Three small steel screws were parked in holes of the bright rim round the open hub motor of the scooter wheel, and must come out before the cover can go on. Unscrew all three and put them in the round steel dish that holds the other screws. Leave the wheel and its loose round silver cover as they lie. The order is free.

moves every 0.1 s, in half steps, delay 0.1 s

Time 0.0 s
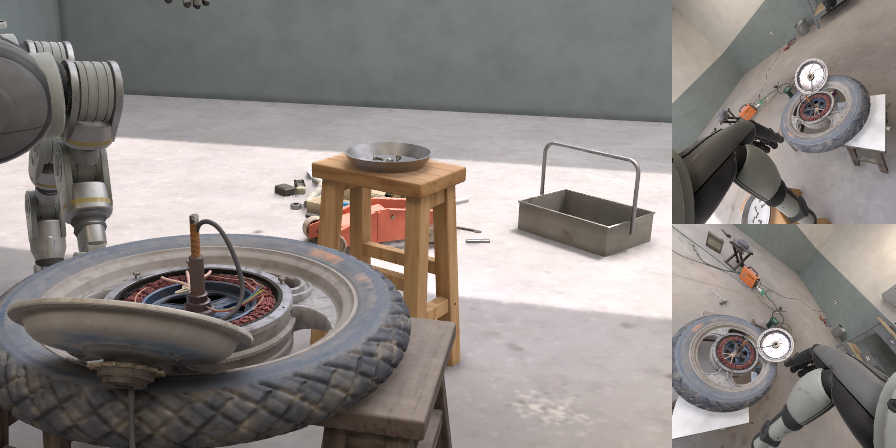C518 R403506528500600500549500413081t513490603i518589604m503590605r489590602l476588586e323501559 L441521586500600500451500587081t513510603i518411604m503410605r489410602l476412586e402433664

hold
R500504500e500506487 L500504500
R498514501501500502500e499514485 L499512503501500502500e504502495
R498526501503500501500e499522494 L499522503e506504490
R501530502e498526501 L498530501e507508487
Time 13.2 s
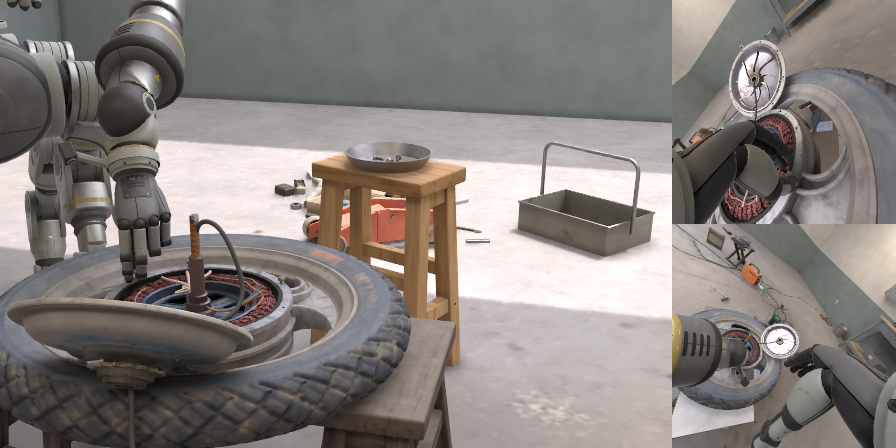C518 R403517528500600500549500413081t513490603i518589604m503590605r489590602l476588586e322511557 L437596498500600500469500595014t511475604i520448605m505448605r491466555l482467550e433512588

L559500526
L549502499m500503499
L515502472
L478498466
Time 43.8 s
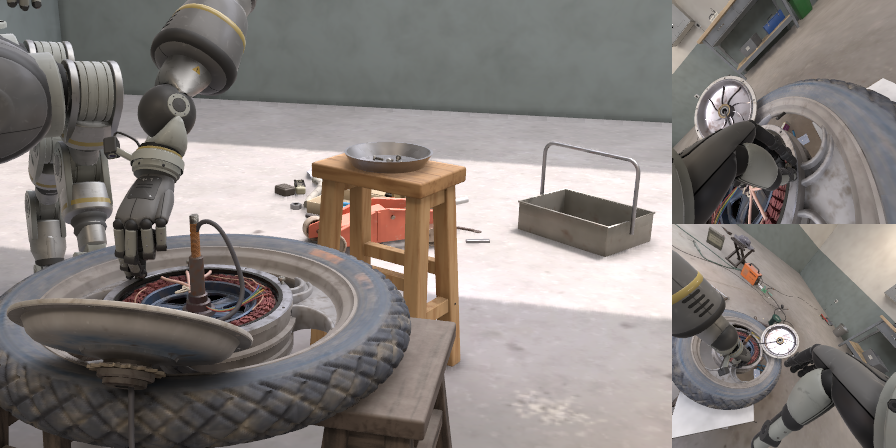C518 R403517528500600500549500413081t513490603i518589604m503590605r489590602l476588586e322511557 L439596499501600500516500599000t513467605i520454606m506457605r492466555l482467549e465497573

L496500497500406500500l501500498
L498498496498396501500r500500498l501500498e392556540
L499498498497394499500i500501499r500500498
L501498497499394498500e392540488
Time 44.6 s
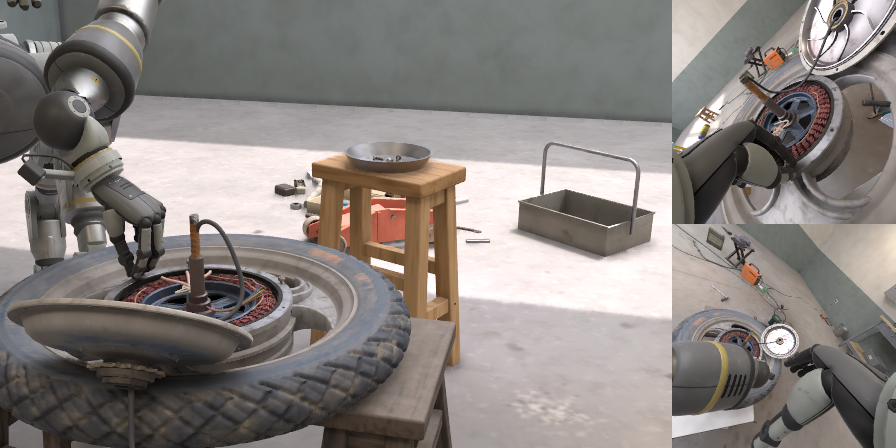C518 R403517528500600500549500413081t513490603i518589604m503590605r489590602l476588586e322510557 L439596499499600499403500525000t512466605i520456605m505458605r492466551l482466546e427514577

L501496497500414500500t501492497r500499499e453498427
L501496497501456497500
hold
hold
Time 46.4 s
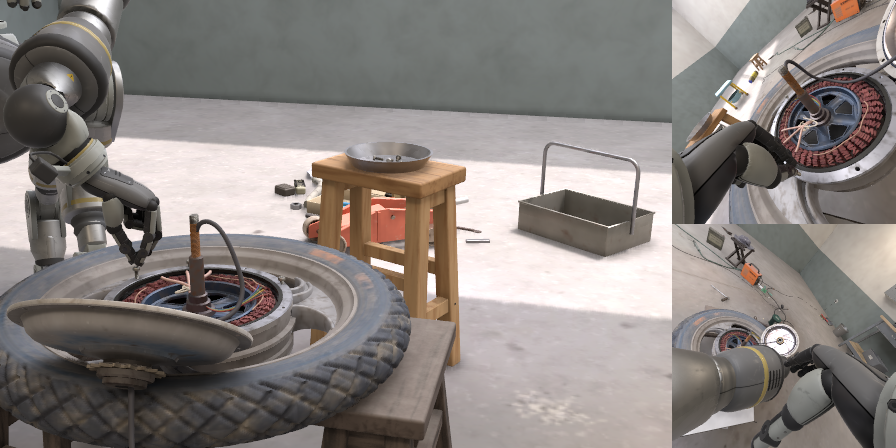C518 R403517528500600500549500413081t513490603i518589604m503590605r489590602l476588586e322511557 L439591498500600500403500476000t513462603i520456605m505458605r492465550l482466545e417515565

hold
hold
hold
L500500500500544500500t500498499i499502499m500501499
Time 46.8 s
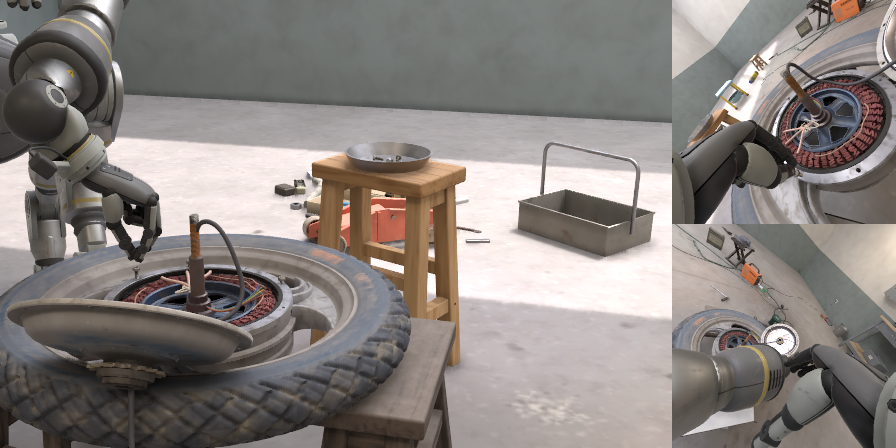C518 R403517528500600500549500413081t513490603i518589604m503590605r489590602l476588586e322511557 L439590498500600500403500476000t513462603i520456605m505458605r492465550l482466545e417515566

L500502500498588501500t500503500i500498500m501497500r500500502l500500501e559502573
L499502503498604501500t500509501i500494500m501492500r500502503l501502503
L499502503500606500500t500510501i500492500m501491501r500501502
L499500503500606500500m500493501r500500502l500501502e598472550
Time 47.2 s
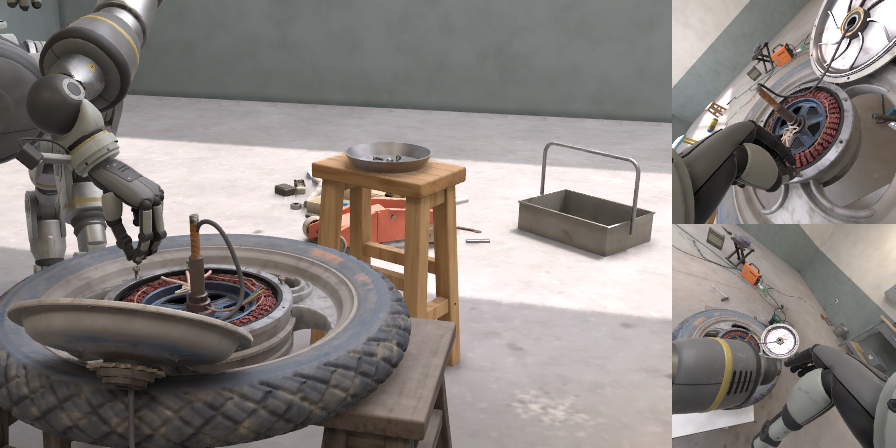C518 R403517528500600500549500413081t513490603i518589604m503590605r489590602l476588586e322511557 L439591498500600500407500537002t513467604i520453605m505453605r492466552l483467547e427515578

L499500503501606502500t500504500r500500502l500500501
L502500499501606502500l500500501e610456512
L500500500498598501500r500500502l500500501
L503498501498560501500
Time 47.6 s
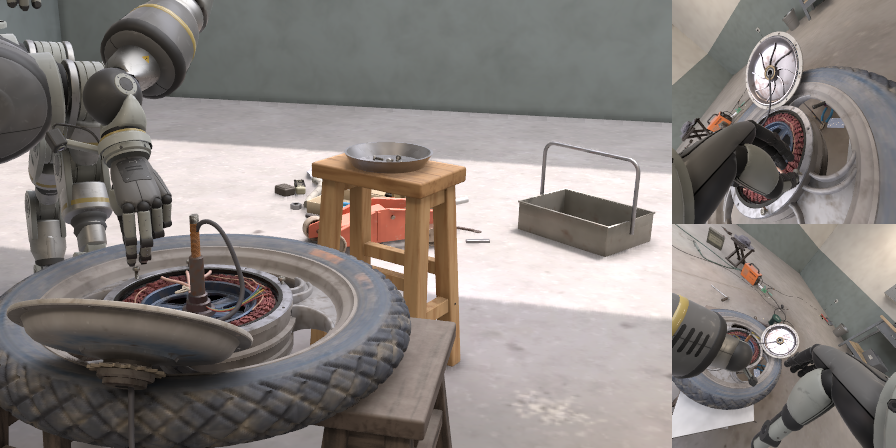C518 R403517528500600500549500413081t513490603i518589604m503590605r489590602l476588586e322511557 L439591499501600500462500592013t513473604i520448605m505448606r492466554l482468549e449507585

L503498501
L500500500501504502500l500499501
hold
hold
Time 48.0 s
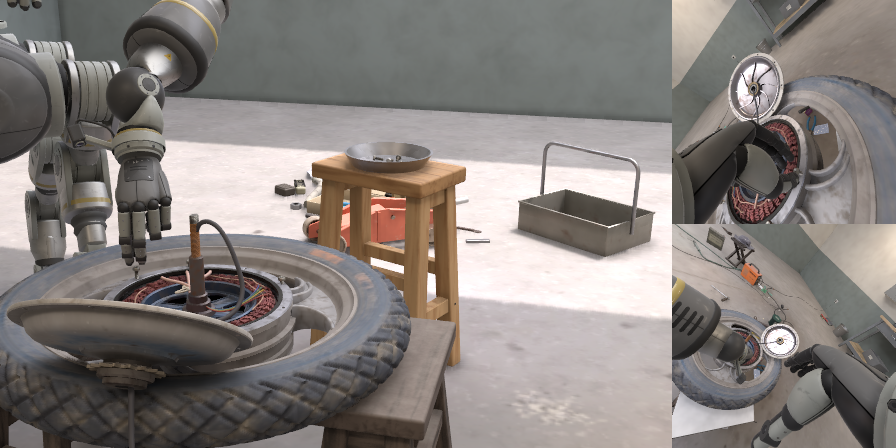C518 R403517528500600500549500413081t513490603i518589604m503590605r489590602l476588586e322511557 L439591499500600500479500598013t513473604i520448605m505448606r492466555l482467550e456503584

L500504500
L501508502500506500500
L498506501500538500500e538476473
L499502498498570501500
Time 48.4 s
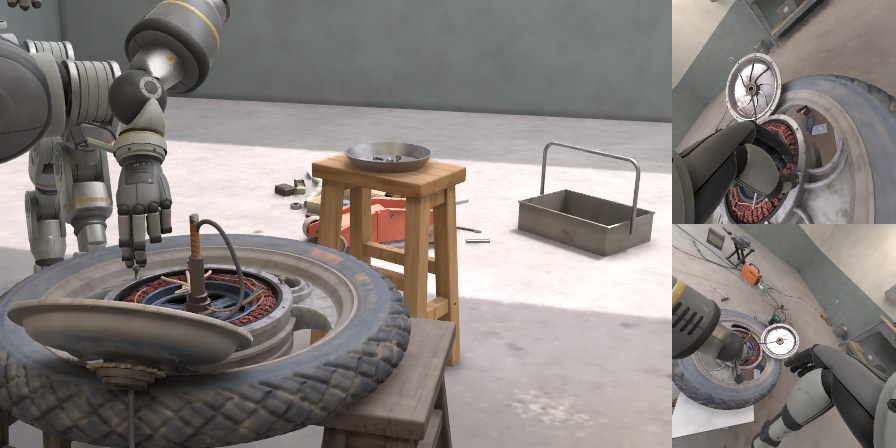C518 R403517528500600500549500413081t513490603i518589604m503590605r489590602l476588586e322511557 L438592499500600500485500599013t513473604i520448605m505448606r492466555l482467550e457503583

L504500500500574500500
L503500501501568502500
L500500500501564502500
L504500500500562500500
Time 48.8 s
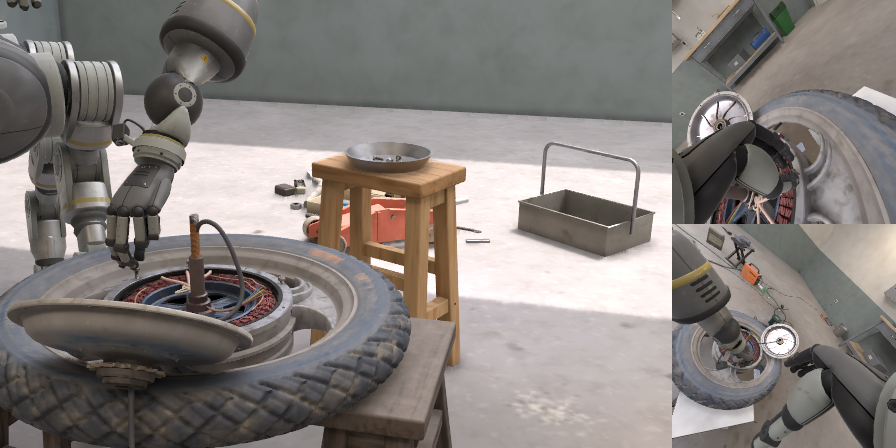C518 R403517528500600500549500413081t513490603i518589604m503590605r489590602l476588586e322511557 L439592499500600499538501593013t513473604i520448605m505448606r492466555l482467550e470492569

L504500500500562500500
L504498500500568500500e496454398
L504498500502580499500
L504502500502570499500e473482426
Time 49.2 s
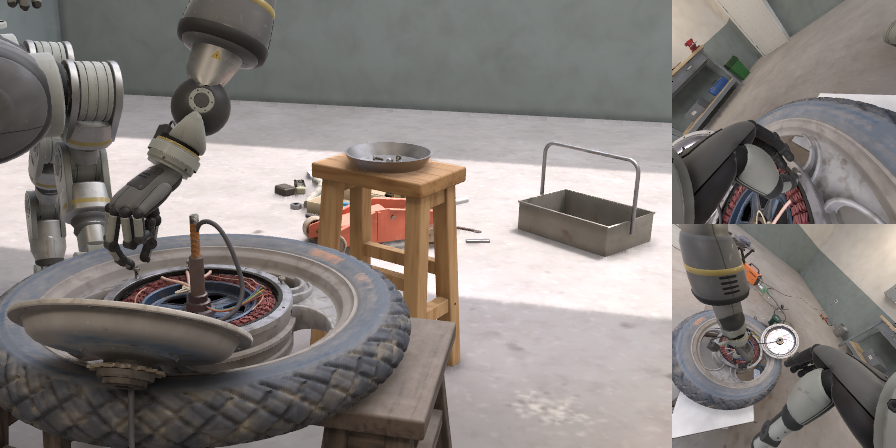C518 R403517528500600500549500413081t513490603i518589604m503590605r489590602l476588586e322510557 L439592499500600499578501563013t513473604i520448605m505448606r492466555l482467550e474481548

L504508498502536499500
L499514503
L497516499e487518505
L497514499e490518507
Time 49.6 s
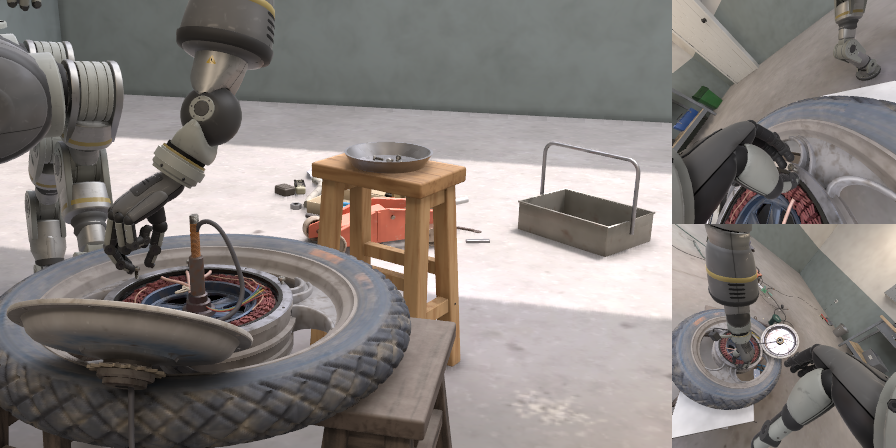C518 R403517528500600500549500413081t513490603i518589604m503590605r489590602l476588586e322511557 L440594499500600500591500542013t513473604i520448605m505448606r492466555l482467550e470480538

Le496508505
hold
hold
Lt500498500i500502500m500504499
Lt500496500i500504500m500506499
